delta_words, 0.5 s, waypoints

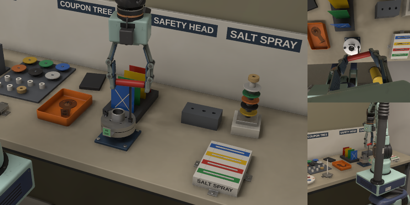R -42 588 1070, 1 100 0, 99 -1 -16, 78. Base. Camera 775, 2 52 86, 100 -3 0

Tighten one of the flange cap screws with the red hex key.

R up 9 cw 3 close 10 B500500500
